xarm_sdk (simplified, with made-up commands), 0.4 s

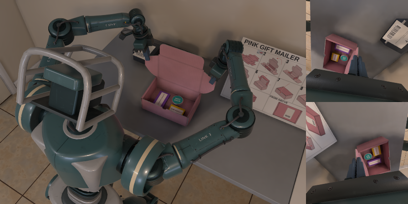R 572 -232 1053, 2 21 -98, -99 11 1, 2. L 555 84 1055, 4 -21 -98, 97 23 -1, 2. Base. Camera -255 -412 1964, 52 30 -80, 50 -87 0
right.set_servo_cartesian([571.7, -231.9, 1053.3, 179.6, 11.9, -96.7])
right.set_gripper_position(16)
left.set_servo_cartesian([555.5, 83.5, 1055.1, -179.6, 12.3, 103.5])
left.set_gripper_position(16)
base.move(0.0, 0.0, 0.0)

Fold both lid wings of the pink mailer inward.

right.set_servo_cartesian([558.0, -228.1, 1053.4, 179.7, 11.9, -114.5])
right.set_gripper_position(3)
left.set_servo_cartesian([541.9, 77.9, 1055.2, -179.7, 12.3, 121.5])
left.set_gripper_position(1)
base.move(-0.1, -0.2, 0.0)
